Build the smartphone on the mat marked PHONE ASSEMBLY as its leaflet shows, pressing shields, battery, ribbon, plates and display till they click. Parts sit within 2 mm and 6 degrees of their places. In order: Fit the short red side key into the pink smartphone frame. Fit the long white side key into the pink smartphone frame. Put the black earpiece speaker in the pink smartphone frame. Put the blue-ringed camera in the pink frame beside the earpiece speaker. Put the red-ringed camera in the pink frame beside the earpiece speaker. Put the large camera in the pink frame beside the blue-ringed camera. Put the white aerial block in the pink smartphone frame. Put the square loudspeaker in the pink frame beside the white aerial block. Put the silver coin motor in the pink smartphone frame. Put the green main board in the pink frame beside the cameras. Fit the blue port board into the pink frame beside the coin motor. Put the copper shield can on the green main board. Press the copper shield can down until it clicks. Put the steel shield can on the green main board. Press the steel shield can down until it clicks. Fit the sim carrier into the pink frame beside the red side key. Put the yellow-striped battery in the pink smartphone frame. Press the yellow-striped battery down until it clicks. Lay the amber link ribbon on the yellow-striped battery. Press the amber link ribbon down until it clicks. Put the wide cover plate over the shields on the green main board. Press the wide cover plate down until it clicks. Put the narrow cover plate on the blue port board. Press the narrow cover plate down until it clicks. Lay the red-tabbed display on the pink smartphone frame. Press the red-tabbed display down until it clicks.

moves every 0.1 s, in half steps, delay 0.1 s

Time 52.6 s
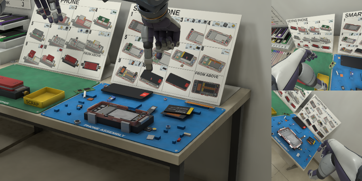C521 R515578505500600500533500594035t516509618i516576608m506544574r490540566l479539560e475482425 L442574608543587477527463411084t515503624i521405625m504403625r488403622l472402606e347533584

Rt501510486i501491498 L499518518454410466500t500495500i500505500m500505500r500505500
Rt501511492i501488500 L496518520454408471500t500494500i500505500m500505500r500505500l501500500
Rt501510497i501490500 L493518521452408474500i500504500m500505500r500505500l501509503
Rt501512499i501495500 L492518523451406476500t500495500i500504500m500505500r500505500l501515504
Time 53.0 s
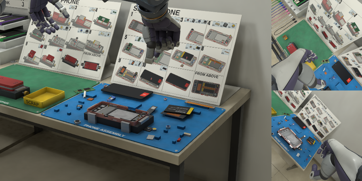C521 R515578505500600500533500594018t517521607i517565608m506544574r490540566l479539560e475482425 L443577612570570487559433454073t515497624i521410625m504408625r488408622l473405607e346541584

Ri500497500 L488516523451404481500t500495500i500504500m500505500r500505500
Rt501506500 L486516522452404483500t500495500i500504500m500505500r500505500l500507501
Rt500499500i501496499l500500499 L482516520449402486500t500495500i500505500m500505500r500505500l500504500
Rt500505497i502489495m500500498r500500498l500500498 L481516519449404489500t500495500i500505500m500505500r500505500l500503500e499530497
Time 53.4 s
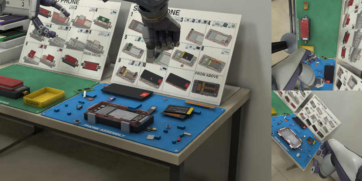C521 R515578505500600500533500594008t517529606i518560607m506543574r490540566l479539560e475482425 L439581618576562522552423537060t515491624i521416625m504415625r488415621l473419610e346547584

Rt500502500i500500499m500500501r499500500l500501500 L480516516447404492500t500495500i500505500m500505500r500505500l500503500
Rt501506498i501497498m500500499r500500499l500500499 L482514513445404493500t500496500i500505500m500505500r500505500l500503500
Rt500500501i499506502m500500501r500500501l500500501 L482510513443404497500t500496500i500505500m500505500r500505500l500503500
Rt500499501 L482510508442404498500t500496500i500505500m500505500r500505500l500503500
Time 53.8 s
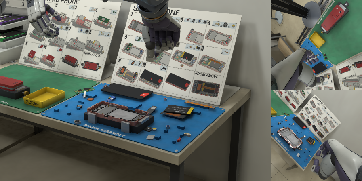C521 R515578505500600500533500594001t518534605i519558606m506543573r490540565l479539559e475482425 L435584622557571541511444582050t515486624i521422626m504421625r488421622l473423609e345552583

Ri499504502 L484506505438406501500t500496500i500505500m500505500r500505500l500503500
L485502503436408502500t500496500i500505500m500505500r500505500l500504500
L489498503436410502500t500496500i500505500m500505500r500505500
L492494502433410502500t500496500i500505500m500505500r500505500l500504500
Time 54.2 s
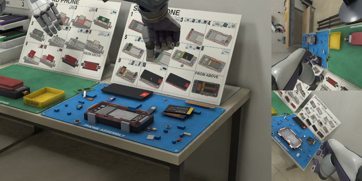C521 R515578505500600500533500594005t518533606i518562608m506543574r490540566l479539560e475482425 L431585622529590533450485585039t515481624i521428626m504427625r488427622l473427609e345554583

L495488504428412502500t500496500i500506500m500505500r500505500l500504500
L497484505428418502500t500496500i500506500m500505500r500505500l500505500
L501484507442436503500t500496500i500506500m500505500r500505500l500505500
L502488505455454503500t500496500i500506500m500505500r500505500l500505500
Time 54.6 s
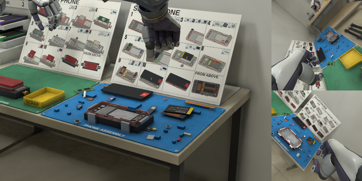C521 R515578505500600500533500594005t518533606i518562608m506543574r490540566l479539560e475482425 L430582622517598497411517541027t515477624i521435626m504434625r488434622l472433610e343555583

L501492503477476501500t500495500i500506500m500505500r500505500l500505500
L500498500493492501500t499495500i500506500m500505500r500505500l500506500
Lt499495500i500506500m500505500r500505500l500506500
Lt500495500i500506500m500505500r500505500l500506500
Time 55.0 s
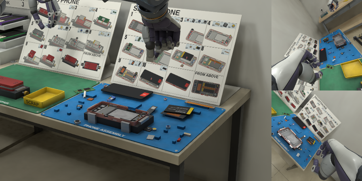C521 R515578505500600500533500594005t518533606i518562608m506543574r490540566l479539560e475482425 L430581622517598488406520529013t515470624i521444626m504441625r488441622l472441610e343555583

Lt500495500i500506500m500505500r500505500l500506500
Lt500495500i500505500m500505500r500505500l500506500
Lt500495500m500505500r500505500
Lt500495500m500505500r500504500
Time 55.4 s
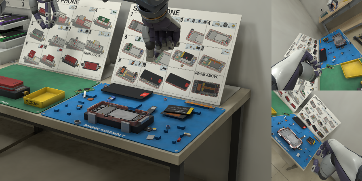C521 R515578505500600500533500594005t518533606i518562608m506543574r490540566l479539560e475482425 L430581622517598489407520529002t515465624i521449626m504446626r488446622l472447610e343555583

R501500503 Lt500495500r500503500
R502498508503498499500 Lt500495500
R508496515508498498500e507506499 Lt500497500
R511492522512496495500e509508500 Lt501487495i500506497m500503498
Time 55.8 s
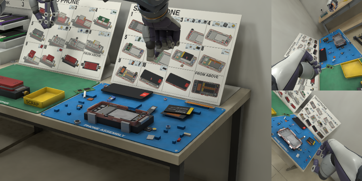C521 R516578507501600503532497595005t518533606i518562608m506543574r490540566l479539560e476483425 L430581622517598489407520530000t515461625i521449626m504450626r488449622l472447610e343555583

R515490531513496493500e513512500 Lt501486495i499507497
R520488538516496491500e519518499 Lt501492497i500504498m500501499
R525486543519496490500e521520500 Lt501497499i500501499
R531484544520496488500e522524501 Lt501497499i501500500
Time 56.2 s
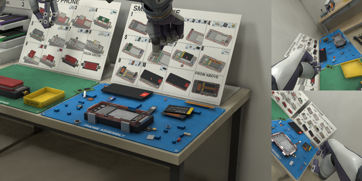C521 R520575515507599514528484595005t518533606i518562608m506543574r490540566l479539560e480486425 L430581622517598489407520530000t514460624i521452625m504451625r488449622l472447610e343555583

R536482547520498484500e525528500 Lt501497499
R542480548521500482500e527532501 Li500499500
R548480546519504481500
R553482540518508480500
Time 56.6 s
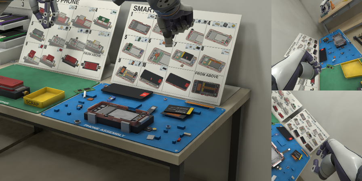C521 R530571526519594529525467591005t518533606i518562608m506543574r490540566l479539560e485493426 L430581622517598489407520530000t514461624i521451625m504451624r488449622l472447610e343556583

R557484537516510479500e531542501
R561490530511514479500e532546504
R560500523505516482500e531546505
R559508518500518484500e531548510
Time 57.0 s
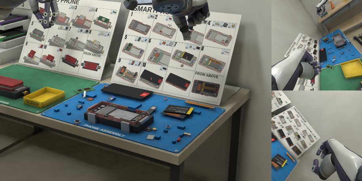C521 R543569533535588533528456585005t518533606i518562608m506543574r490540566l479539560e492502427 L430581622517598489407520530000t514461624i521451625m504451624r488449622l472447610e343555583

R555516511492518489500e530548512
R546526507486516492500e529550513
R537534504483514498500e526550514
R525544500478510502500e524548515
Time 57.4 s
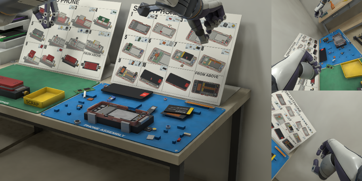C521 R554574534543588521537462585005t518533606i518562608m506543574r490540566l479539560e498512430 L430581622517598489407520530000t514461624i521451625m504451624r488449622l472447610e343555583

R513548500476504507500e523548517
R501550503475500512500e522550519
R492544507475496516500e519546519 Lt500497498
R486532509479492518500e516542520 L500500500
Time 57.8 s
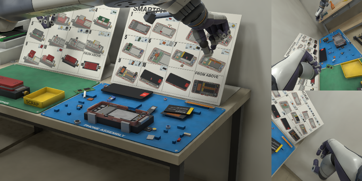C521 R555584534535594504540481590005t518533606i518562608m506543574r490540566l479539560e503522434 L430581622517598489407520530000t514461624i521452625m504451624r488449622l472447610e343555583

R480522512482488520500 Le504506497
R474514515488482523500 Li501498500
R468510517489480524500
R465506520493478521500
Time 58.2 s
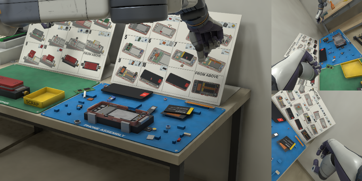C521 R549588537519598497531497595005t518533606i518562608m506543574r490540566l479539560e505530438 L430581622517598489407520529000t514461623i522452625m504451624r488449622l472447610e344556583

R464502521496476520500 Li500498500
R467498519499476518500
R468496517502478517500
R472494514503482515500
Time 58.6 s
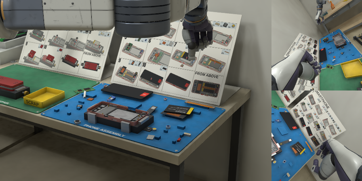C521 R540588541506600498513501599005t518533606i518562608m506543574r490540566l479539560e507535442 L430581622517598489407520530000t514461623i521452625m504451624r488449622l472447610e344556583

R478494511503486511500
R485498508501490507500
R494498503501494503500
R497500501
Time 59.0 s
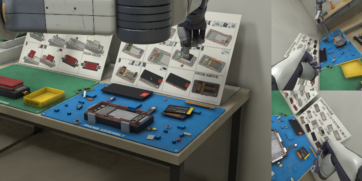C521 R537588543500600500505500600005t518533606i518562608m506543574r490540566l479539560e507537443 L430581622517598489407520530000t514461623i521452625m504451624r488449622l472447610e344556583

R500500500
hold
hold
R498524495500492500500
R498546487500482500500t500503499i500497499m500500499r500500499l500500499
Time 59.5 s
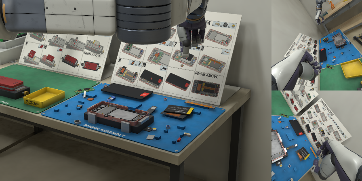C521 R537588543500600500505500600005t518533606i518562608m506543574r490540566l479539560e507537443 L430581622517598489407520530000t514461623i521452625m504451624r488449622l472447610e344556583

R497556476500470500500t500501500i499500500m500500501r500500499l501500500
R495554468500458500500t500504499i500497499m500500499l500500499
R494550465499450502500t500506497i501494497m500500497r500500497l500500497
R492546464499448502500t501507497i502493497l501500497
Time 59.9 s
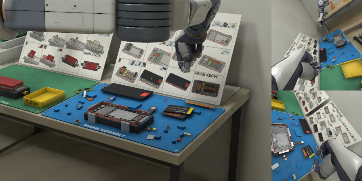C521 R536600537500600500479500598001t518535606i518560607m506543573r490540565l479539559e507538443 L430581622517598489407520530000t514461623i521452625m504451624r488449622l472447610e344556583

R492546464502448501500t500497501i500502501m500500502r500500501l500500501
R493546462500448500500m500500502r500500502l500500502
R495546463500448500500m500500502r500500502
R495550463500448500500m500500501r500500501l500500501
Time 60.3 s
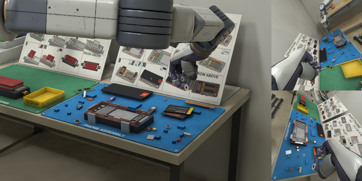C521 R534609529500600500444500583001t518535605i519560607m506543573r490540565l478539559e508544446 L430581622517598489407520530000t514461623i521452625m504451624r488449622l472447610e344556583

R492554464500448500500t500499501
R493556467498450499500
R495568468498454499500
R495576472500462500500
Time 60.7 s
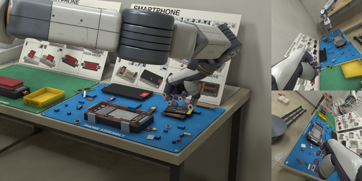C521 R533621522500600500417500556003t518534606i519560607m506543574r490540566l478539559e508553451 L430581622517598489407520530000t514461623i521452625m504451624r488449622l472447610e344556583

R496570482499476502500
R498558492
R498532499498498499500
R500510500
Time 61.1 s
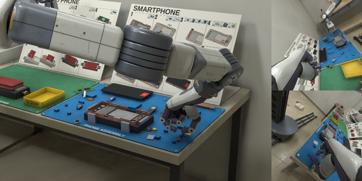C521 R532635518499600500410499543003t518533607i519560607m506543574r490540566l478539559e507560455 L430581622517598489407520530000t514461623i521452625m504451624r488449622l472447610e344556583

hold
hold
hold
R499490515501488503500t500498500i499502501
